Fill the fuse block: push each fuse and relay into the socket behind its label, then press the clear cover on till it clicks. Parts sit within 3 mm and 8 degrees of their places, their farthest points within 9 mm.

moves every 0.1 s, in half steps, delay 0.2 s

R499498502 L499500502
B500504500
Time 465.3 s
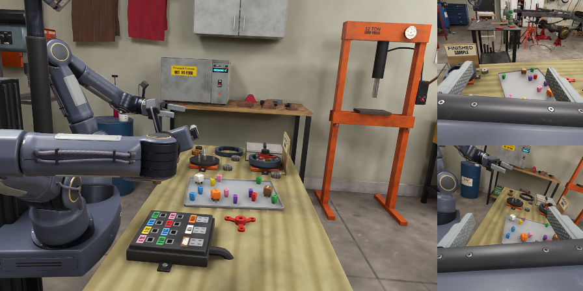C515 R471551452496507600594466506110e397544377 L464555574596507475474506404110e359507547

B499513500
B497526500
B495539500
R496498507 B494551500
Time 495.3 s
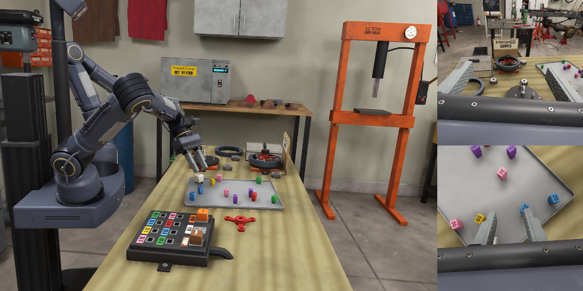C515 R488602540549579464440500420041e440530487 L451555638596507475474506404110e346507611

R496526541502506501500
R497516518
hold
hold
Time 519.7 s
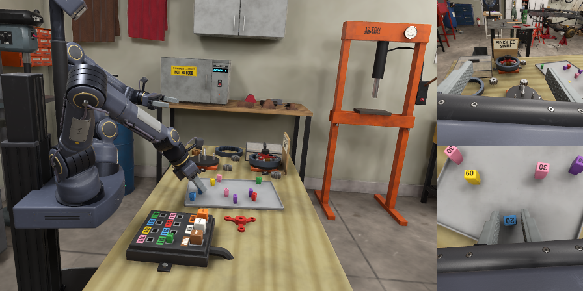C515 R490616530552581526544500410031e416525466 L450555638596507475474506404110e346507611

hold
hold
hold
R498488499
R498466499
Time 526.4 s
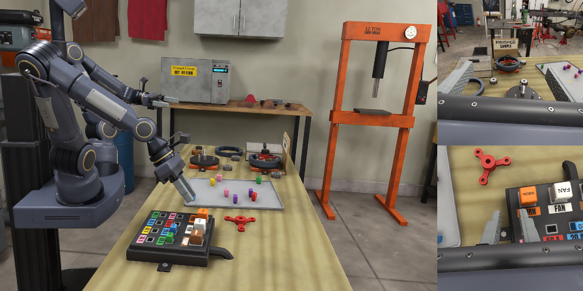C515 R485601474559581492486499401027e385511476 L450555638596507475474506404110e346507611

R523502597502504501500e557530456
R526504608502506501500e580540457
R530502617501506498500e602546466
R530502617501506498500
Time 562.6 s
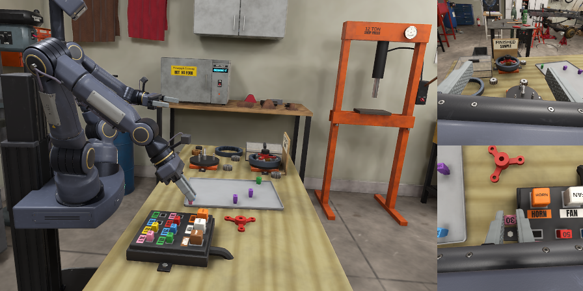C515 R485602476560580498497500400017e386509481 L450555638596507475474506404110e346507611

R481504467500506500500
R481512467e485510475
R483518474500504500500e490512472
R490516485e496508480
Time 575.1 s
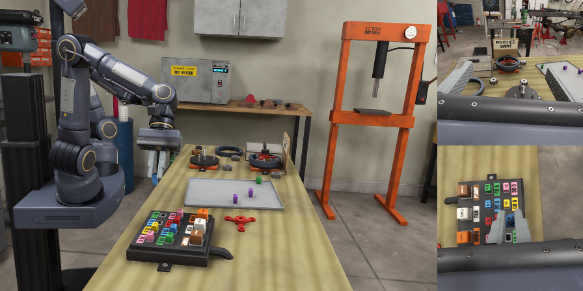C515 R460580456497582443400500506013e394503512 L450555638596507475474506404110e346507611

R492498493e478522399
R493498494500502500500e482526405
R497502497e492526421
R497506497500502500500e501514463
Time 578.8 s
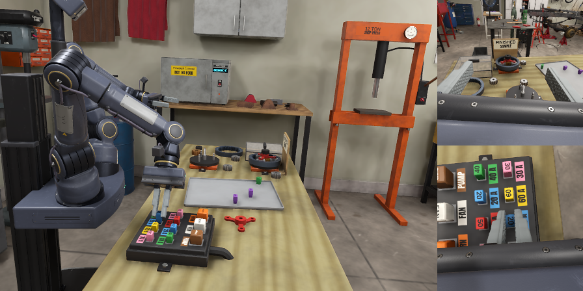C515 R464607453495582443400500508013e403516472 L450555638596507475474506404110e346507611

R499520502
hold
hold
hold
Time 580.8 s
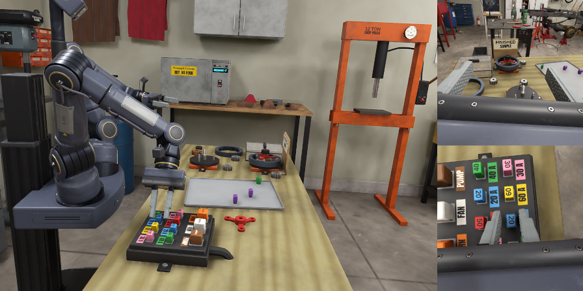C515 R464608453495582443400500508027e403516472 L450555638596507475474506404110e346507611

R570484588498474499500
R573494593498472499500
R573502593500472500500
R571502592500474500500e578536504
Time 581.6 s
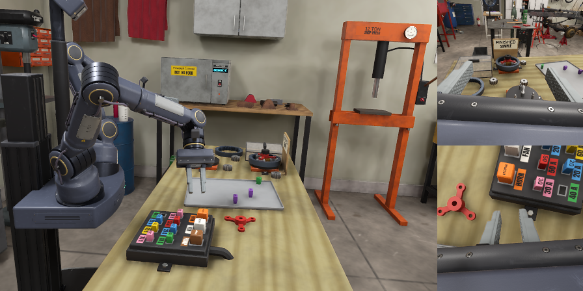C515 R489601485513581443403500477027e425525474 L451555638596507475474506404110e346507611

R572502595499472498500
R570502594501472498500
R569504591501474498500e559538549
R573502593499472498500e557540553
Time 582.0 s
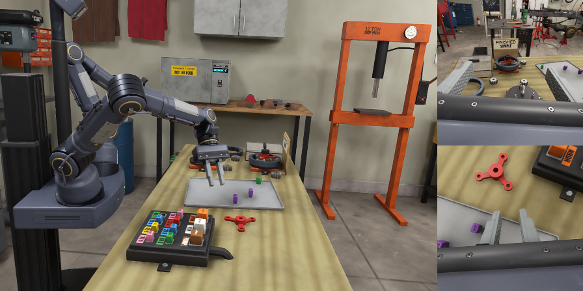C515 R505602505525580446409500458027e439531482 L451555638596507475474506404110e346507611

R573502593499472498500
R572502595499472498500
R569504591499472498500
R570504594499472498500
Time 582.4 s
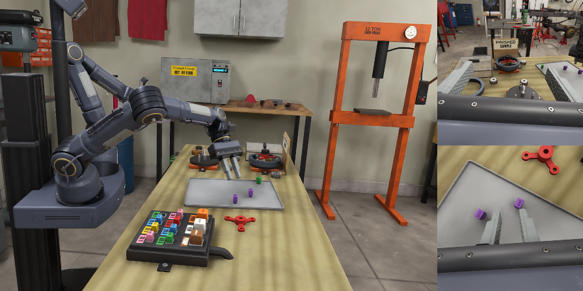C515 R520603524535580451419500441027e451539493 L451555638596507475474506404110e346507611

R571504592501472498500
R570508594501472498500
R566512586499474498500
R555518573499478498500
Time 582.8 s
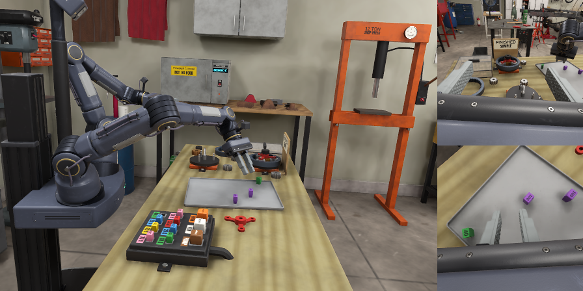C515 R534604543545579458432500427027e458547508 L451555638596507475474506404110e346507611

R538524549501484498500
R518520524
R508510509
R502500501
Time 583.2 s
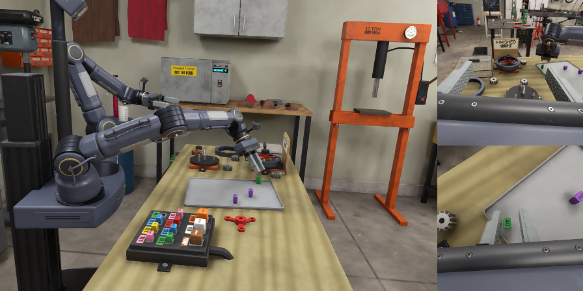C515 R545608558551579465443499418027e462555522 L451556639596507475474506404110e346507611

hold
hold
hold
hold
R497498497
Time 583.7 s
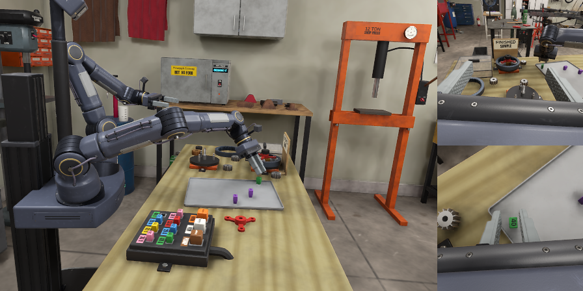C515 R547609559551579466444500417027e463557523 L451555639596507475474506404110e346507611

hold
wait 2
R497508497500504500500
R495520496500506500500
R495528496
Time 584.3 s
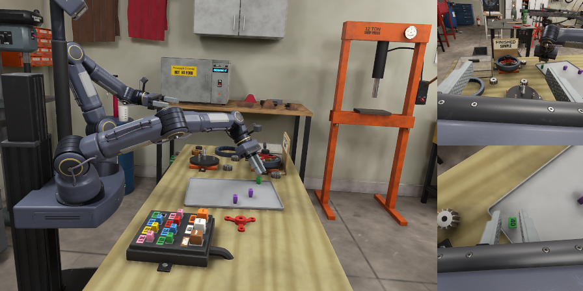C515 R546609559551579466444500417027e463556522 L451556639596507475474506404110e346507611

R496528499
R498520499
R498512499
R498504499
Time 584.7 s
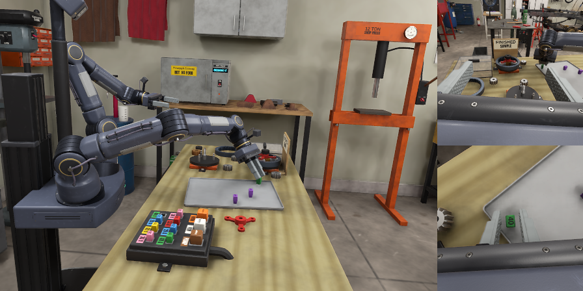C515 R546614559550579464442500418027e463558523 L451556639596507475474506404110e346507611

hold
hold
R498498499
R498498499500502500473
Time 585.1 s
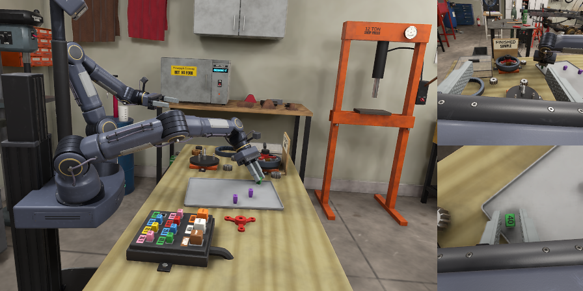C515 R546616559550579464442500418027e464559523 L451555639596507475474506404110e346507611

hold
hold
hold
hold
hold
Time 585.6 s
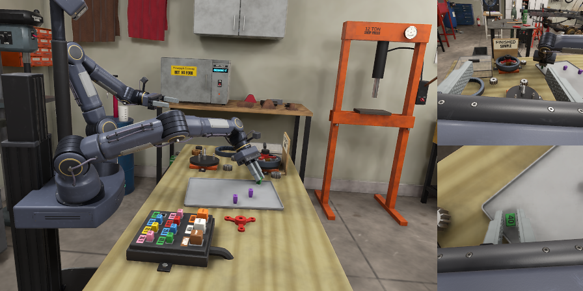C515 R546616559550579464442500419020e464559523 L451556639596507475474506404110e346507611

R499496498
R499478498
R493458494
R473444471501506498500
R451448441501514498500
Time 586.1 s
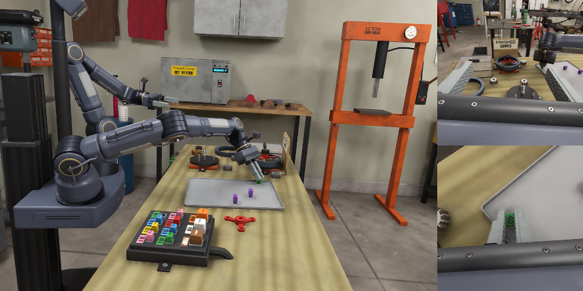C515 R546615559550579464441500419013e463559523 L451556639596507475474506404110e346507611

R433462417500524500500
R423478408499528502500
R422488406499530502500
R418492403499532502500e468464426
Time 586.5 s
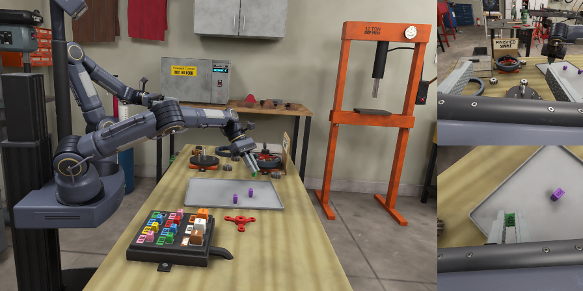C515 R537605549548578460435501424013e460549513 L450555638596507475474506404110e346507611

R416494402499532502500e465468429
R417496406499530502500e461468434
R416494404500532500500
R418496405500532500500
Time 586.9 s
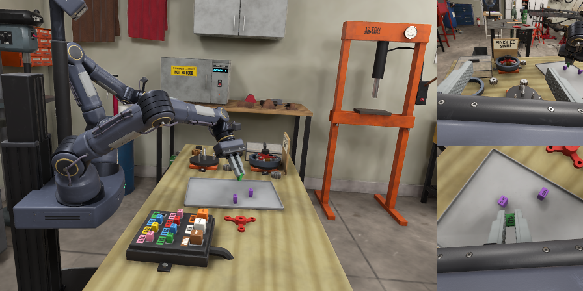C515 R522603530538578451421500439013e453541498 L451556638596507475474506404110e346507611

R419496407499530502500
R417496406499530502500
R417494406500530500500
R419494409500530500500
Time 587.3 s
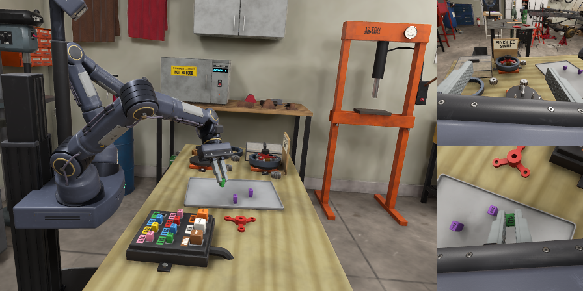C515 R505603511527578444410500457013e443533486 L451555638596507475474506404110e346507611

R417494406500532500500e431470459
R419496409499532502500
R421496410499530502500
R419496409500530500500
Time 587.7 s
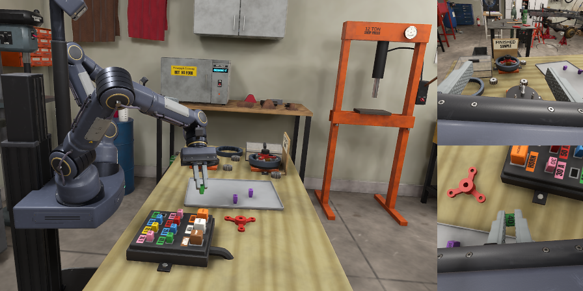C515 R489602492515578439403501478013e429526477 L451555638596507475474506404110e346507611

R419502413500528500500
R424508419500528500500
R445516440500520500500
R464520460500512500500
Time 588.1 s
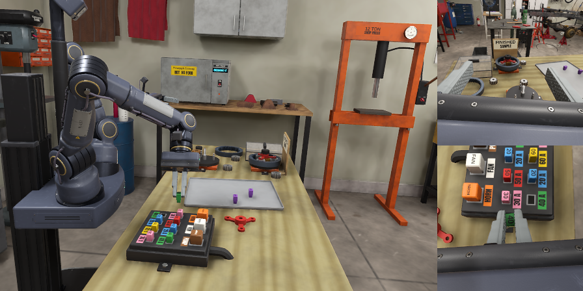C515 R473602473502578438400501498013e413519473 L450555638596507475474506404110e346507611

R484516483
R495506496500502500500
hold
hold
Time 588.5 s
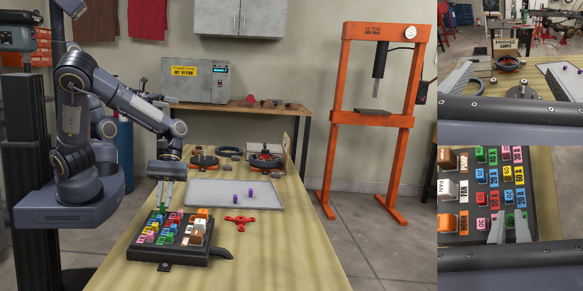C515 R464605464495578438400500508013e408517473 L450555638596507475474506404110e346507611

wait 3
R499498502
hold
hold
R500500500
hold
hold
R500502500
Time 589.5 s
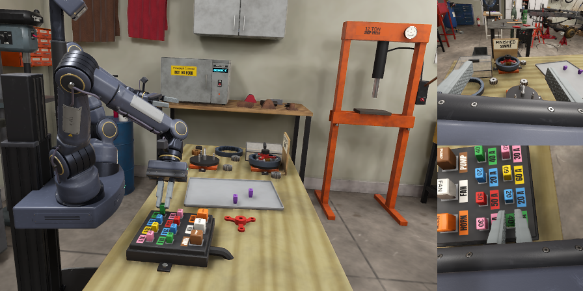C515 R465605464495578438400500509013e408517473 L450555638596507475474506404110e346507611

R500508500
R498514501
R498520501
R498524501
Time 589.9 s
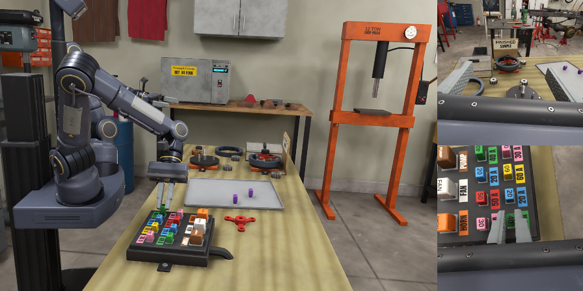C515 R465607464495578438400500509013e409518472 L450555638596507475474506404110e346507611

R500524500
hold
hold
hold
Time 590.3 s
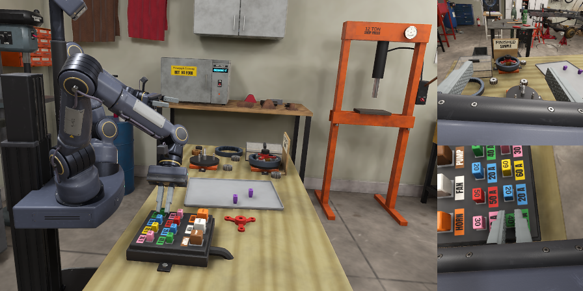C515 R465609464495578437400501509013e411519471 L450555638596507475474506404110e346507611

R500506500
R500498500
hold
hold
hold
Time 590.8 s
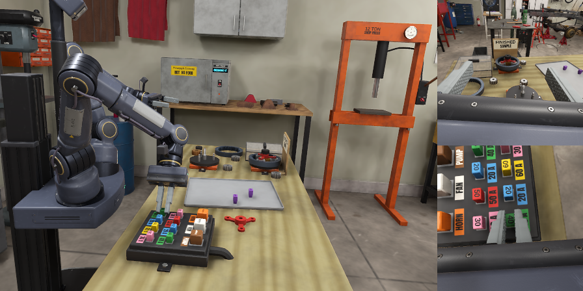C515 R465609464495578438400500509013e410519472 L450556638596507475474506404110e346507611

R500496500500500500510
R500496500500500500509
hold
R498498501
R498496501
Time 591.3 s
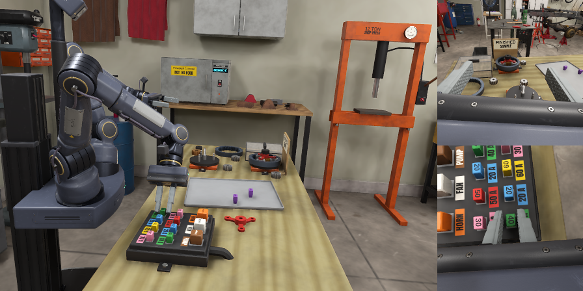C515 R465609464494578438400500509023e410519472 L450555638596507475474506404110e346507611

R498480499
R502458494500498500500e475488505
R512436474500488500500
R523424451500478500500
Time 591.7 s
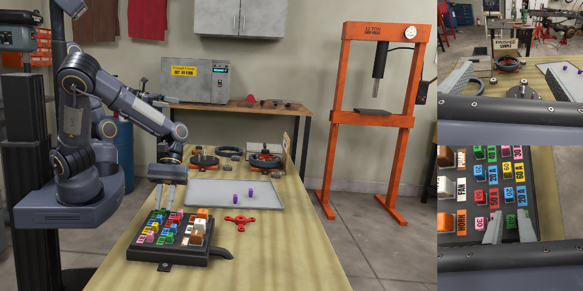C515 R465606464495578438400500509022e409518472 L451555638596507475474506404110e346507611

R534418429500472500500
R538426422500470500500
R542428414498466499500
R543430413498466499500
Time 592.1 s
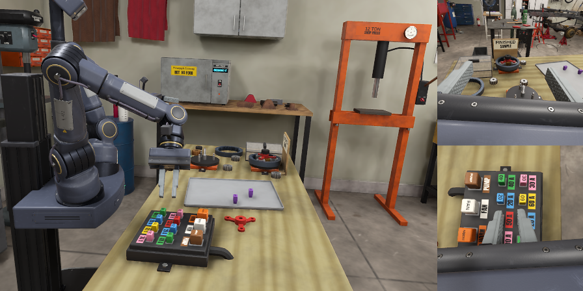C515 R470592454504579439400500494022e399513476 L450555638596507475474506404110e346507611

R542432414500466500500
R543432413500466500500
R540434414500468500500
R543434413498468499500
